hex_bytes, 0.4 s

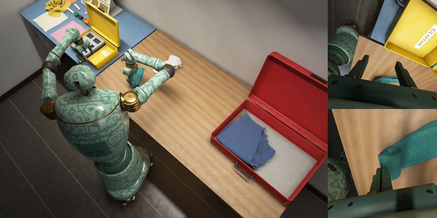R -372 1452 1127, -18 95 -27, 52 32 79, 2. L -677 1362 1304, 23 96 -13, 52 0 85, 66. Base. Camera 1533, -8 86 51, 100 9 0

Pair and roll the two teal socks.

88F8D97C79277766F4FEC800800800800800800663800800800
